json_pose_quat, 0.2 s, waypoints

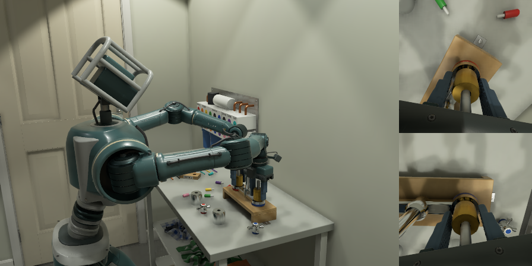R 554 -69 891, 0 -1 -100, 26 -96 1, 44. L 552 90 889, 0 -1 -100, 95 31 0, 44. Base. Camera -79 -1156 1444, 34 91 -24, 93 -35 -3
{"right": {"position": [0.554, -0.069, 0.891], "rotation": [0.005, 0.991, 0.133, 0.000], "gripper": 0.044}, "left": {"position": [0.552, 0.090, 0.889], "rotation": [0.002, 0.585, 0.811, -0.003], "gripper": 0.044}, "base": [0.000, 0.000, 0.000]}

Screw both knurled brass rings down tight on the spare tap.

{"right": {"position": [0.553, -0.069, 0.891], "rotation": [0.005, 1.000, -0.019, -0.001], "gripper": 0.004}, "left": {"rotation": [0.002, 0.700, 0.714, -0.003], "gripper": 0.004}}
